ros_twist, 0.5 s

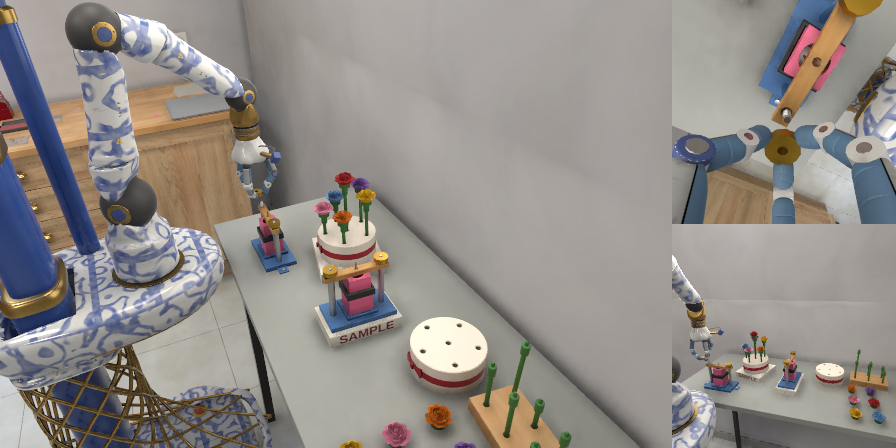R 356 80 152, 0 0 -100, -100 9 0, 23, tips 0 -21 146, 16 9 145, -17 9 146. Base. Camera 77 -1016 735, 35 77 -53, 90 -44 -5

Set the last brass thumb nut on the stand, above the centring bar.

twist: {linear: {x: 0.004, y: -0.024, z: -0.005}, angular: {x: 0.00, y: 0.00, z: 0.00}}
gripper: {position: 0.009}
thumb: {thumb_x: 0.000, thumb_y: 0.000, thumb_z: 0.000}
index: {index_x: 0.000, index_y: 0.000, index_z: 0.000}
middle: {middle_x: 0.000, middle_y: 0.000, middle_z: 0.000}
cmd_vel: {linear: {x: 0.000, y: 0.000}, angular: {z: 0.000}}
